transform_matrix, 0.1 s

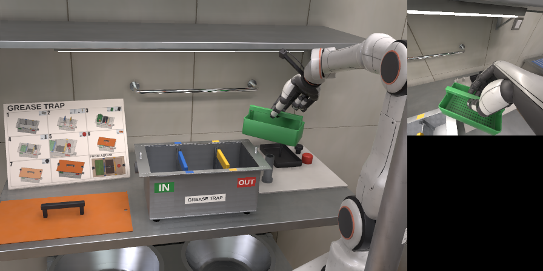R 594 -222 305, 44 25 -86, 51 -86 0, 9, tips 22 47 177, 33 77 178, 9 77 178, -14 60 80, -31 59 72. Base. Camera -352 786 761, 74 -55 -38, -58 -81 5
matrix: 0.742 0.509 0.437 0.594 0.441 -0.861 0.255 -0.222 0.505 0.004 -0.863 0.305; gripper: 0.009; thumb: 0.022 0.047 0.177; index: 0.033 0.077 0.178; middle: 0.009 0.077 0.178; ring: -0.014 0.060 0.080; little: -0.031 0.059 0.072
base: 0.000 0.000 0.000

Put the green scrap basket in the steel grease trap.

matrix: 0.778 0.432 0.457 0.601 0.375 -0.902 0.215 -0.195 0.505 0.004 -0.863 0.309; gripper: 0.000; thumb: 0.024 0.066 0.171; index: 0.031 0.067 0.175; middle: 0.008 0.068 0.174; ring: -0.014 0.060 0.079
